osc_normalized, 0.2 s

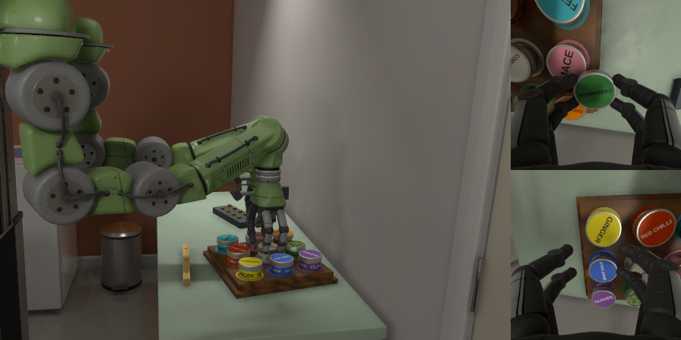R 515 -4 112, 1 -6 -100, -20 98 -6, 59, tips 19 -37 147, 18 37 147, -18 37 146, -18 -37 147. L 546 229 95, 0 1 -100, -21 98 1, 43, tips 19 28 147, 18 -31 146, -18 -31 146, -18 28 146. Base. Camera 274 -1037 515, 19 96 -21, 98 -19 4

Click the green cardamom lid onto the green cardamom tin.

[0.104, -0.232, 0.022, 0.040, 0.007, 0.000, 0.07, 0.000, 0.000, 0.000, 0.000, 0.000, 0.000, 0.000, 0.000, 0.000, 0.000, 0.000, 0.000, 0.166, -0.245, 0.005, 0.000, 0.000, 0.000, 0.55, 0.000, 0.000, 0.000, 0.000, 0.000, 0.000, 0.000, 0.000, 0.000, 0.000, 0.000, 0.000, 0.000, 0.000, 0.000]
